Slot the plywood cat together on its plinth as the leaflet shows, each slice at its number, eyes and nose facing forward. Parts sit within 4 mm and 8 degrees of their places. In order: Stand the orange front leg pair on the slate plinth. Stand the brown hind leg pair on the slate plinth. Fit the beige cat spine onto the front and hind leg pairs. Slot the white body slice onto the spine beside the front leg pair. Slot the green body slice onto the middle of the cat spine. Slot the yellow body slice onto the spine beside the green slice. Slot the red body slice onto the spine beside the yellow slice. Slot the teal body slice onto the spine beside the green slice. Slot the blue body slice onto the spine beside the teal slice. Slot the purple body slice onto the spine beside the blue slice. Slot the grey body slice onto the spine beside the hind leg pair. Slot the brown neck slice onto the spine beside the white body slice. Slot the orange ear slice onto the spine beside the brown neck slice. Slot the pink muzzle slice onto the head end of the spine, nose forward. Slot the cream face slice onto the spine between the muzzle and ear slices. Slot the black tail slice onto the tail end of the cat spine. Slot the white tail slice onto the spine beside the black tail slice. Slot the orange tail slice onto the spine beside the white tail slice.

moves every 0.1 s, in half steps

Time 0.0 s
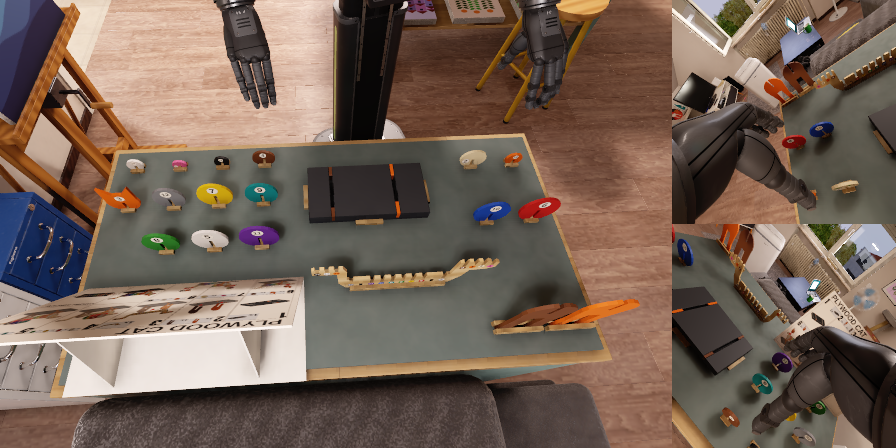C563 R470612377500600500531500405081t513490603i518589604m503590605r489590602l476588586e419600451 L580610374500600500468500595081t513510603i518411604m503410605r489410602l476412586e629554448

R501498503 L501498503
hold
Li501500500r500509501l500502501
Lm501500500r500536496l502520506
Li502500500m502500500r502553473l505545497
Lr502543457l506551473
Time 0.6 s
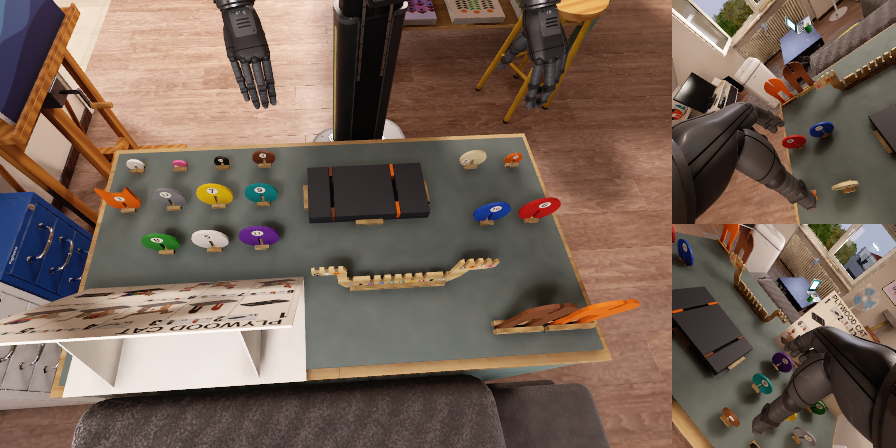C563 R470612377500600500531500405081t513490603i518589604m503590605r489590602l476588586e419600451 L580610374500600500468500595081t513510603i519411604m504410605r489448596l478436591e629554448

Lr502519463l503531461
Ll501510471
Ll500500487
Lr500500496l501500495
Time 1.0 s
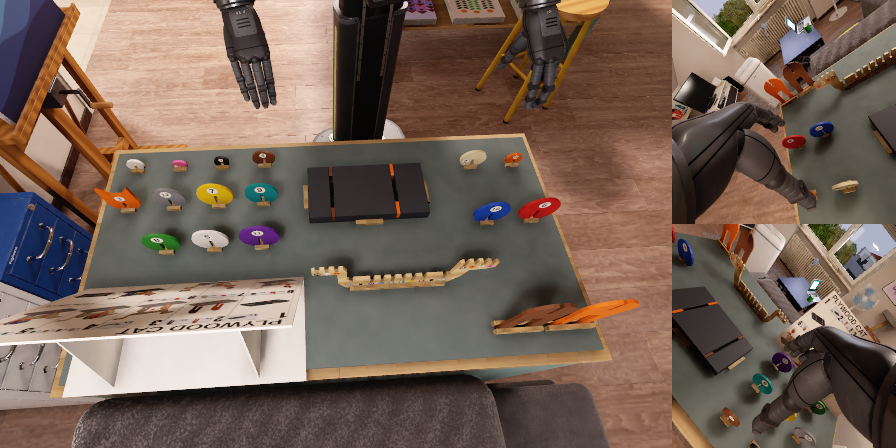C563 R470612377500600500531500405081t513490603i518589604m503590605r489590602l476588586e419600451 L580610374500600500468500595081t513511603i520411604m505410605r491467559l482468553e629554448

hold
Ri501500500r500491501l500498501
Rm501500500r500464495l502480506
Ri502500500m502500500r502447473l505455497
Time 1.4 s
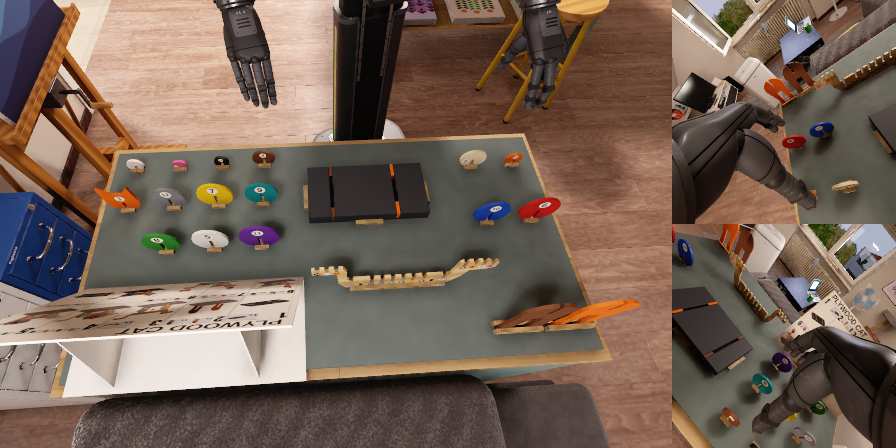C563 R470612377500600500531500405081t513490603i518589604m504590605r489575603l477582589e419600451 L580610374500600500468500595081t513511603i520411604m505410605r491467556l482468550e629554448

Rr502458456l506449473
Rr502481463l503469461
Rl502491469
Rl500500489
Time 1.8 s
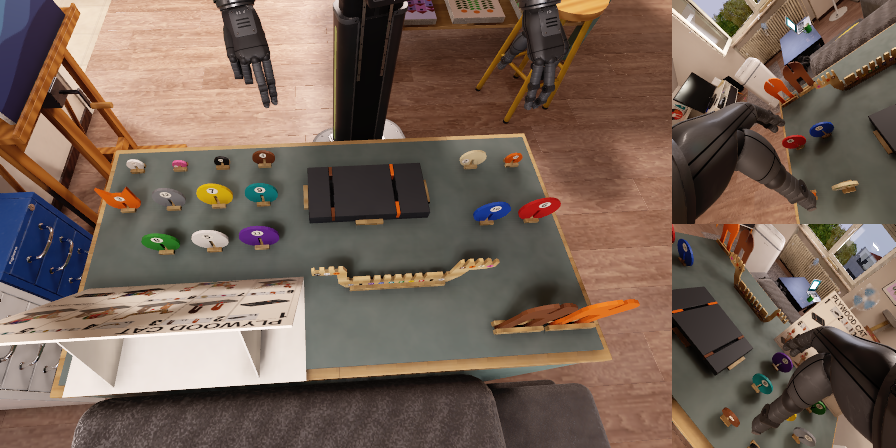C563 R470612377500600500531500405081t513489603i520589604m505590605r491533559l482533555e419600451 L580610374500600500468500595081t513511603i520411604m505410605r491467556l482468550e629554448

Rr500500496l501500496
Rr500501497
Rr500500498
R499500502501502498500r500500499l500500499
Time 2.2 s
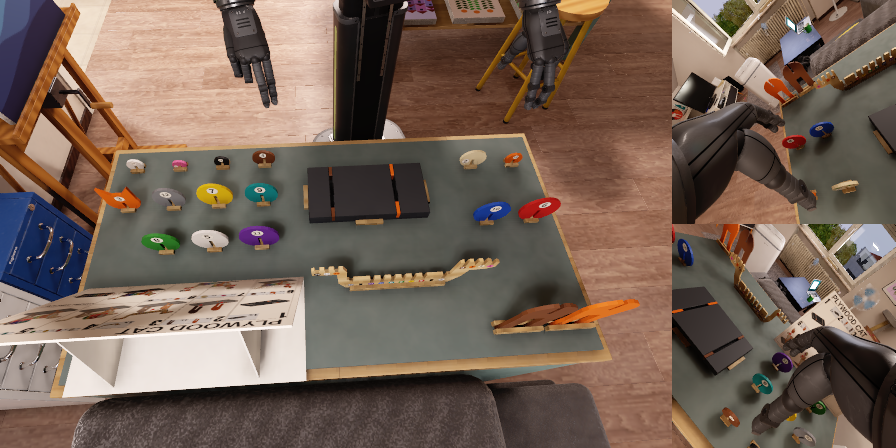C563 R470612377500600500531500405081t513489603i520589604m505590605r492533556l482533551e419600451 L580610374500600500468500595081t513511603i520411604m505410605r491467556l482468550e629554448

R499504502501504496500
R497506501500504494500e501512503
R498508499501504492500
R497508497502506490500e503520497
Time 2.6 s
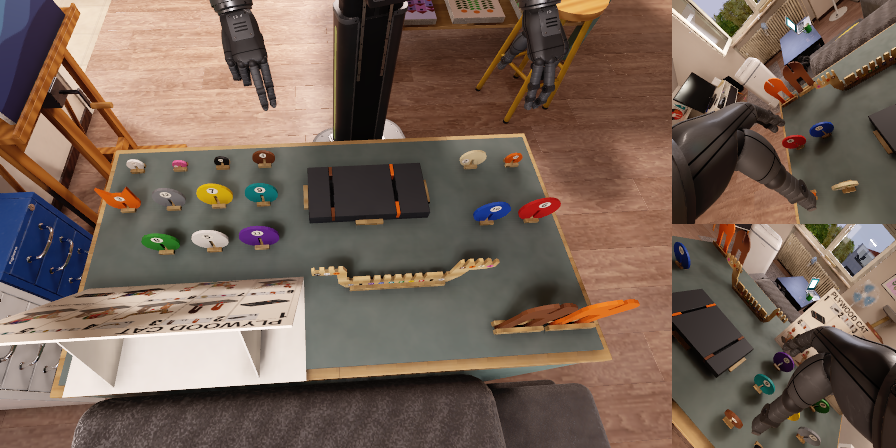C563 R469614376504600501529500404081t513489603i520589604m505590605r492533555l482533550e419601452 L580610374500600500468500595081t513511603i520411604m505410605r491467556l482468550e629554448

R500512496503506488500e504524495
R500516494503506486500e504530495
R505518493504506484500e505532493
R509520493505506483500e505534493
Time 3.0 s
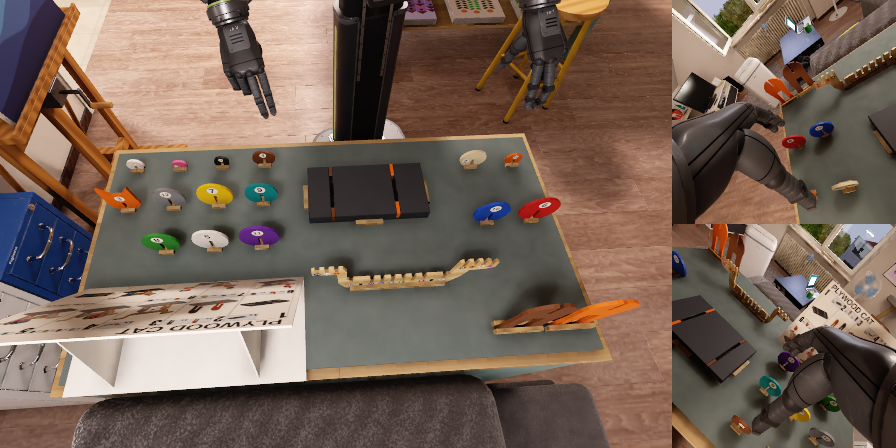C563 R469616375512599503525500403081t513489603i520589604m505590605r492533555l482533550e419606451 L580610374500600500468500595081t513511603i520411604m505410605r491467556l482468550e629554447

R514520491506506481500e510538487
R522522487506504479500e511540483
R530522484507502477500e513538477
R540524481507500477500e518540471
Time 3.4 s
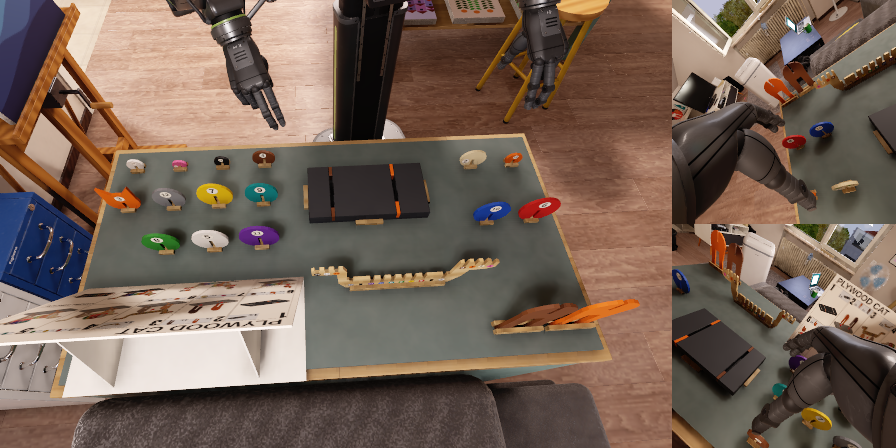C563 R474621372527596507523501403081t513489603i520589604m505590605r492533555l482533550e421613448 L580610374500600500468500595081t513511603i520411604m505410605r491467556l482468550e629554448

R549520481507498477500e520538465
R560518479506496479500e526538456
R571514479506492479500e531536450
R582508477506490481500e534528442
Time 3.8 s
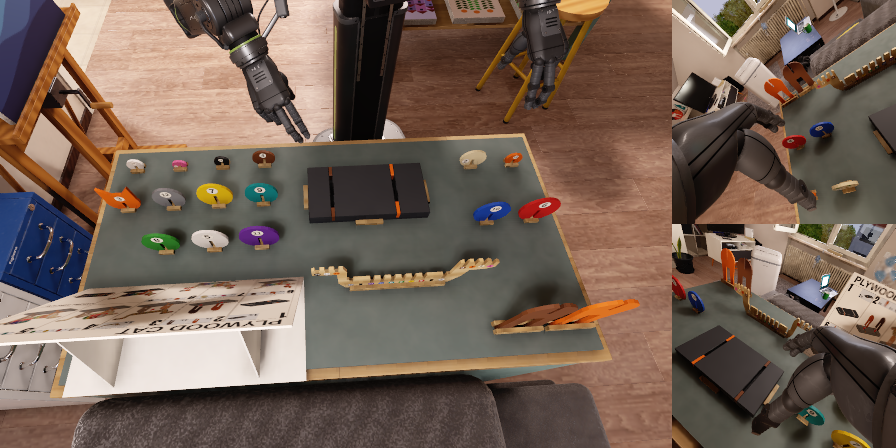C563 R485624368539591513526502404081t513489603i520589604m505590605r492533555l482533550e426620441 L580610374500600500468500595081t513511603i520411604m505410605r491467556l482468550e629554448

R591502478504488484500e539522436
R598496481505486487500e540512432
R602488482504484491500e544504427
R605482486502482494500e547492424
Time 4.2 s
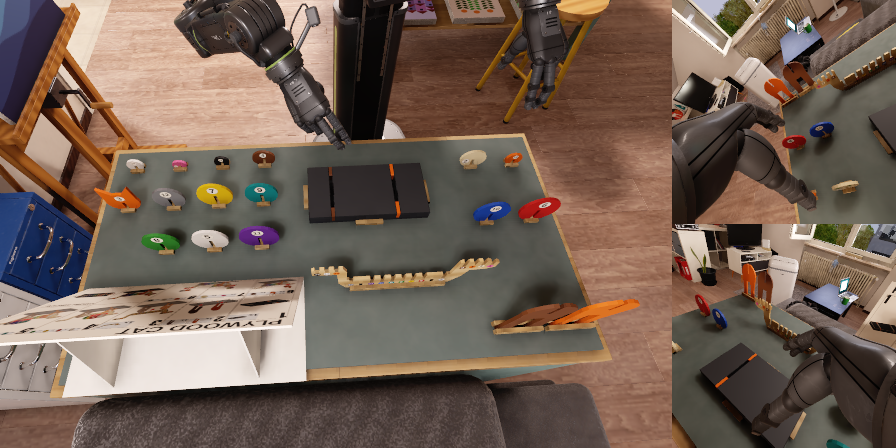C563 R501624364544588519534504406081t513489603i520589604m505590605r492533555l482533550e433622429 L580610374500600500468500595081t513511603i520411604m505410605r491467556l482468550e629554448

R604478488499482497500e546482428
R602474491497482501500e545468430
R597472495496484505500e543458435
R589468499494486510500e544448438
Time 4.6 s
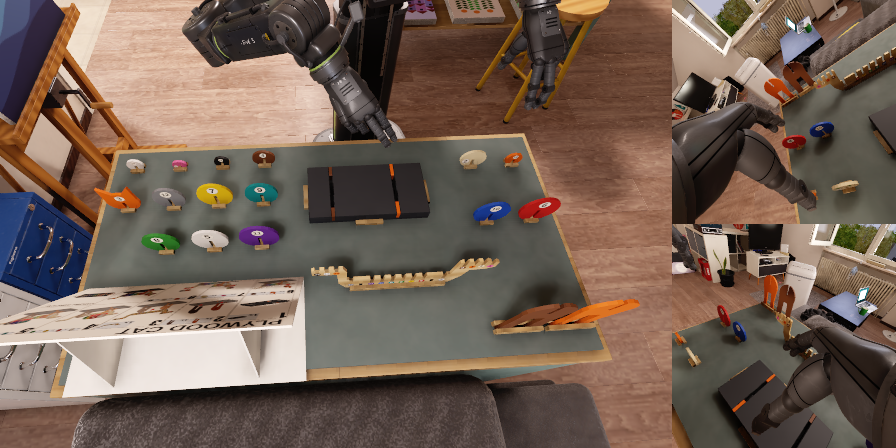C563 R521619362540589524545504411081t513489603i520589604m505590605r492533555l482533550e441617416 L580610374500600500468500595081t513511603i520411604m505410605r491467556l482468550e629554448

R580468499492488514500e542440443
R569468499491490516500e539432451
R557470497491492518500e536424458
R545470496488496519500e530424469
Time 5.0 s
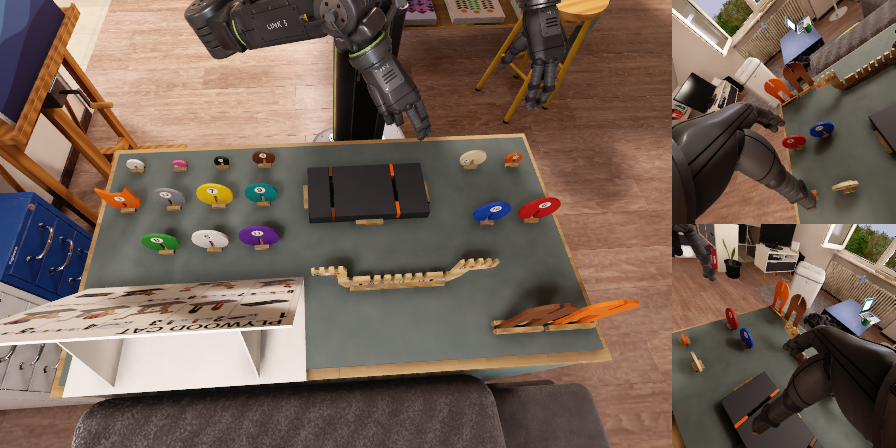C563 R533614361528594521550505414081t513489603i520589604m505590605r492533555l482533550e448605407 L580610374500600500468500595081t513511603i520411604m505410605r491467556l482468550e629554448

R535470494487498521500e527424476 Le499502497
R523468492485502522500e524424484
R513470490485504522500e524424488
R505470487486506520500e517430496
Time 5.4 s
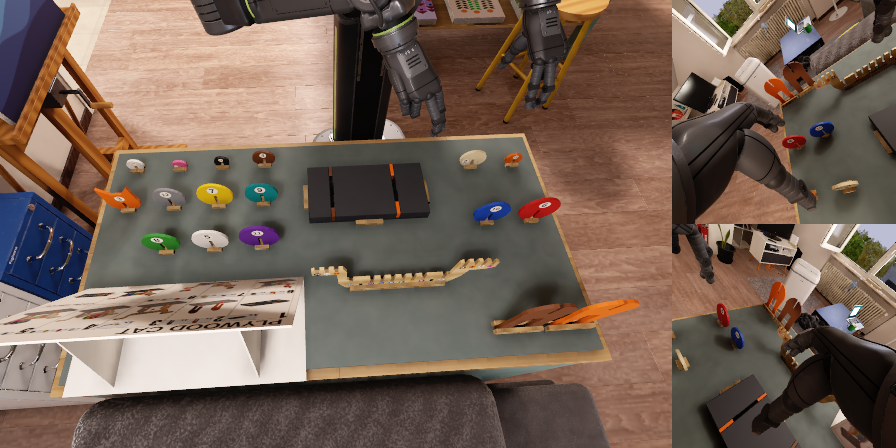C563 R536609359515598513549504413081t513489603i520589604m505590605r492533555l482533550e452592404 L580610374500600500468500595081t513511603i520411604m505410605r491467556l482468550e629554448

R497472486486508518500e515436500
R493472486487508516500e511440504
R488474487490508515500e508446507
R487476489490508513500e508454507
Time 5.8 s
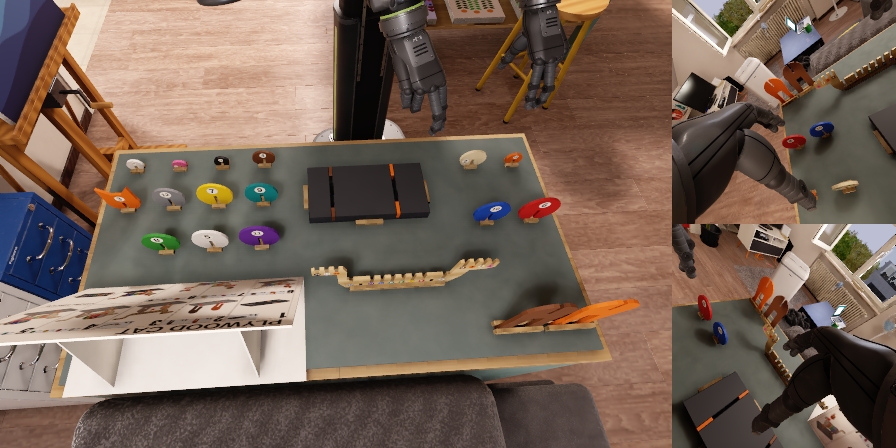C563 R534605355506600505544502410081t513489603i520589604m505590605r492533555l482533550e454580404 L580610374500600500468500595081t513511603i520411604m505410605r491467556l482468550e629554448

R487478490491508512500e508460507
R488480493492508510500e503470508
R490484494493506506500e504476506
R493490497496504505500e503484503
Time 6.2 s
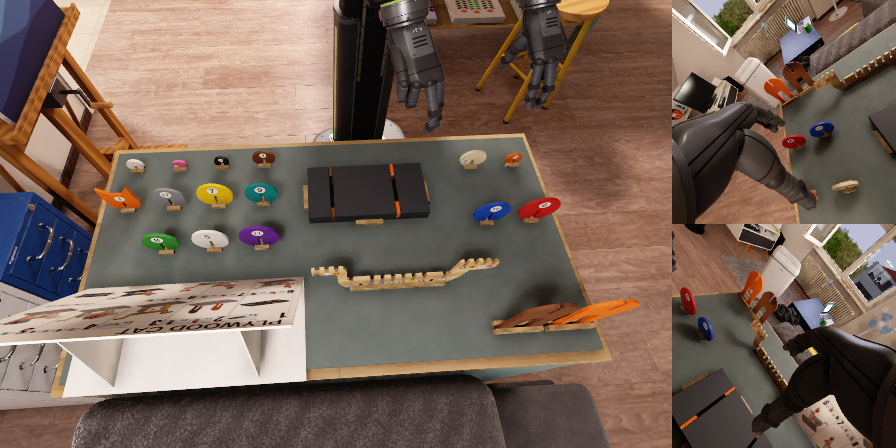C563 R532602353501600501540500408081t513489603i520589604m505590605r492533555l482533550e455574406 L580610374500600500468500595081t513511603i520411604m505410605r491467556l482468550e629554448

hold
hold
R501498503
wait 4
R502498505
R501496507
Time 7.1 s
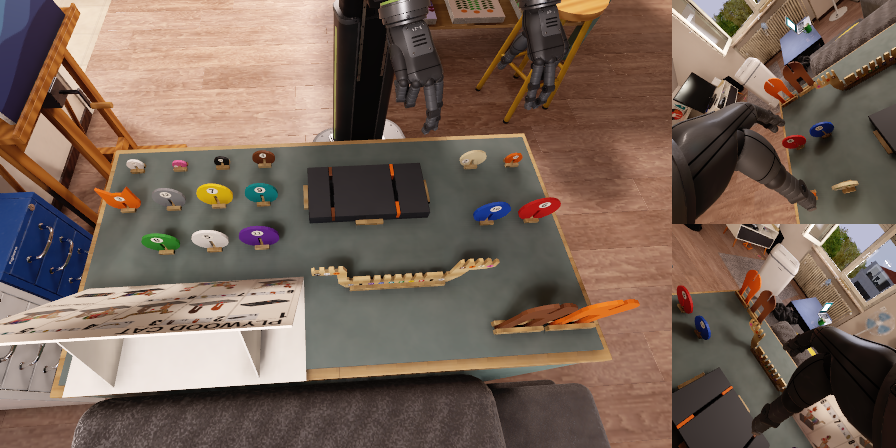C563 R531602353500600500540500408081t513489603i520589604m505590605r492533555l482533550e455573406 L580610374500600500468500595081t513511603i520411604m505410605r491467556l482468550e629554448

R502496505
hold
hold
hold
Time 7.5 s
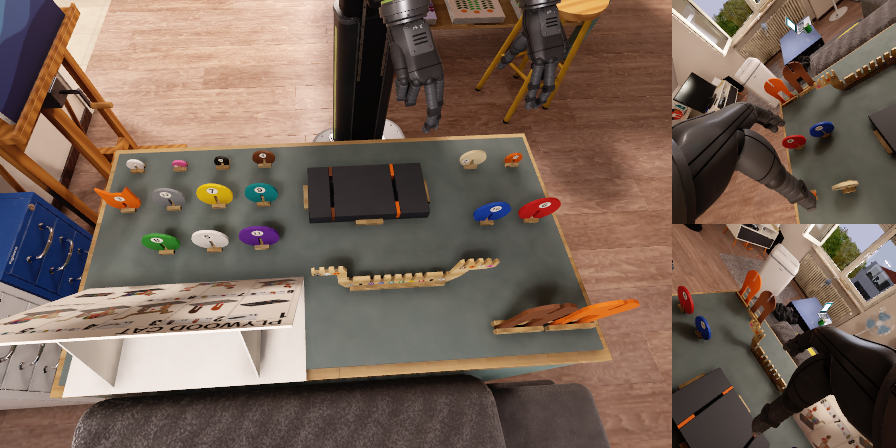C563 R532601353500600500540500408081t513489603i520589604m505590605r492533555l482533550e455573406 L580610374500600500468500595081t513511603i520411604m505410605r491467556l482468550e629554448

B502498495
B507493482
R499500502 B513487465
B518481450
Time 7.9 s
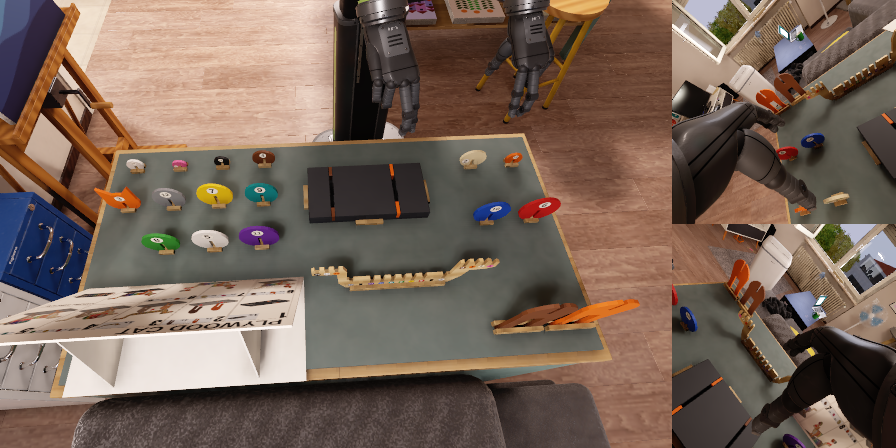C563 R520601350499600500533500406081t513489603i520589604m505590605r492533555l482533550e448573407 L570610367500600500475500597081t513511603i520411604m505410605r491467556l482468550e624554439

B522477440
B524475435
B524475435
B521477441
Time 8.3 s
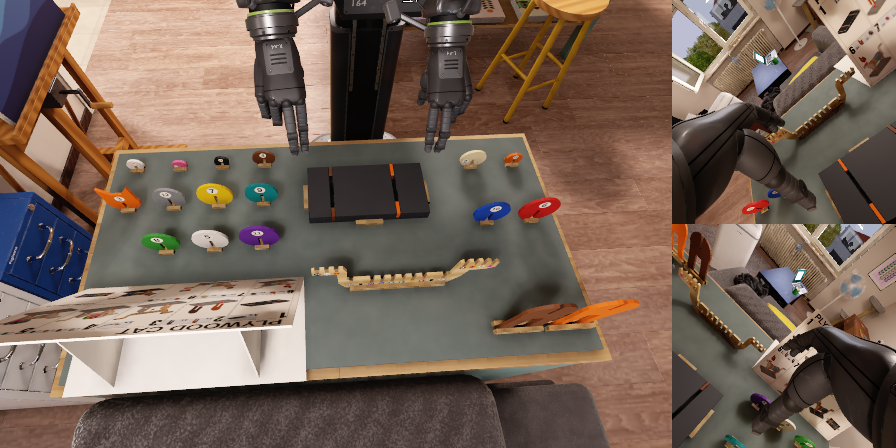C563 R482602343500600500514500401081t513489603i520589604m505590605r492533555l482533550e425573414 L534610350500600500495500600081t513511603i520411604m505410605r491467556l482468550e603554412

B517481451
B512487465
B506494483
hold
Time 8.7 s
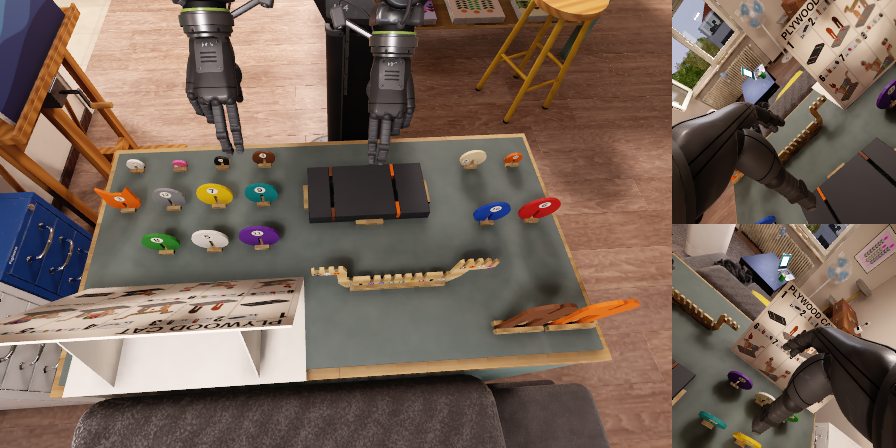C563 R465602343500600500505500400081t513489603i520589604m505590605r492533555l482533550e412573420 L517610345501600500503500600081t513511603i520411604m505410605r491467556l482468550e590553398

hold
hold
hold
hold
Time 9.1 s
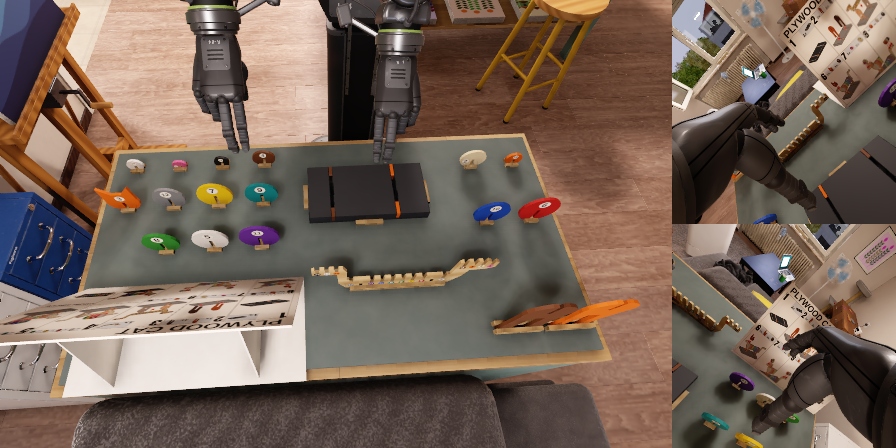C563 R466601343500600500506500400081t513489603i520589604m505590605r492533555l482533550e412573419 L519610346500600500503500600081t513511603i520411604m505410605r491467556l482468550e589554398

hold
hold
hold
L515500495t500496501i500507501m500504500
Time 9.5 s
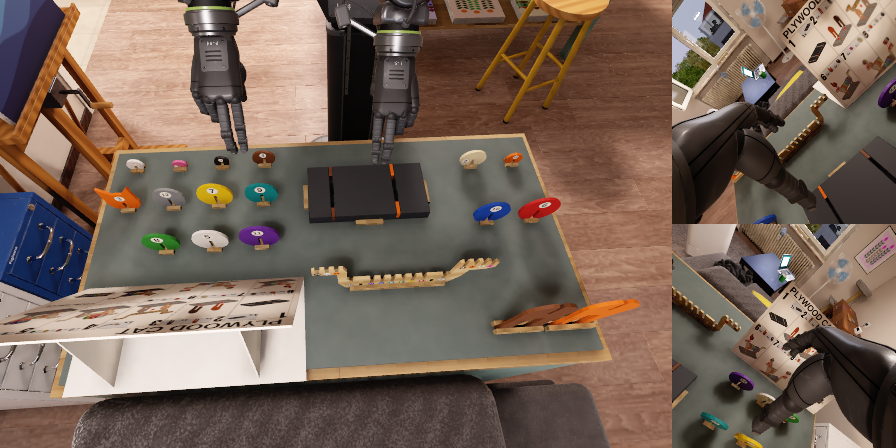C563 R466601343500600500506500400081t513489603i520589604m505590605r492533555l482533550e412573419 L519610346500600500503500600081t513511603i520411604m505410605r491467556l482468550e589554398

L527504487497500501500t500491501i500512501m500510500
L547508474496498500500t500489501i500514500m500512500
L569512463494498500500t500487500i500511500m500512500
L588516451492498499500t500488500i500512500m500512500
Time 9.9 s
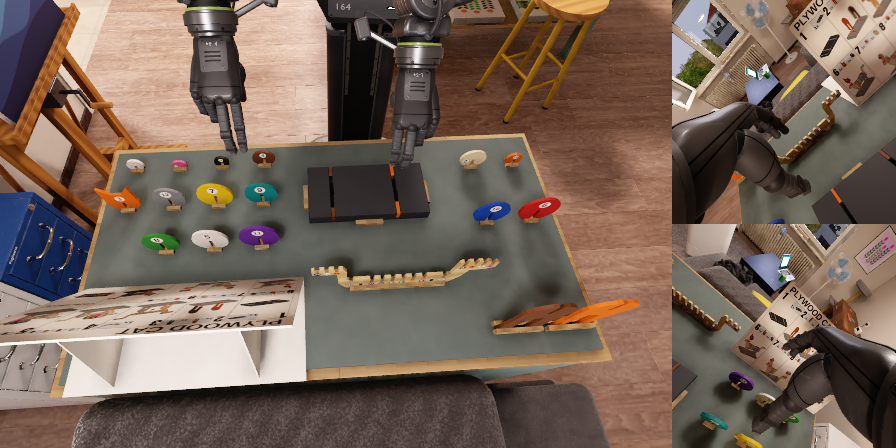C563 R466601343500600500506500400081t513489603i520589604m505590605r492533555l482533550e412573419 L528612340500600498502502600057t513496605i520428605m505425605r491467556l482468550e595556398

L600518443489498500500t500488500i500513500m500512500e562524507
L606520439489498500500t500487500i500512500m500512500e562524512
L608520440489496500500t500489500i500512500m500512500
L611520439489496500500t500490500i500505500m500512500
